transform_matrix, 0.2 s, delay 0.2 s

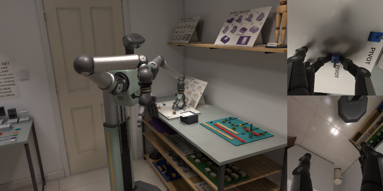R 379 -346 351, 0 -1 -100, 0 100 -1, 126, tips 0 -75 145, 23 74 147, 0 74 147, -23 74 147. L 113 733 39, -2 -1 -100, 61 79 -2, 20, tips 0 20 145, 23 -78 145, 0 -18 146, -23 -77 146. Base. Camera 980 -1316 800, -52 81 -27, 85 52 -5
right matrix: -1.000 -0.001 -0.001 0.379 -0.001 1.000 -0.006 -0.346 0.001 -0.006 -1.000 0.351; gripper: 0.126; thumb: 0.000 -0.075 0.145; index: 0.023 0.074 0.147; middle: 0.000 0.074 0.147; ring: -0.023 0.074 0.147
left matrix: -0.795 0.607 -0.016 0.113 0.607 0.795 -0.015 0.733 0.004 -0.022 -1.000 0.039; gripper: 0.020; thumb: 0.000 0.020 0.145; index: 0.023 -0.078 0.145; middle: 0.000 -0.018 0.146; ring: -0.023 -0.077 0.146
base: 0.000 0.000 0.000

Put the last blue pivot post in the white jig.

left matrix: -0.795 0.607 -0.017 0.113 0.607 0.795 -0.015 0.733 0.004 -0.022 -1.000 0.039; gripper: 0.036; thumb: 0.000 0.028 0.145; index: 0.023 -0.095 0.135; middle: 0.000 -0.026 0.146; ring: -0.023 -0.097 0.134
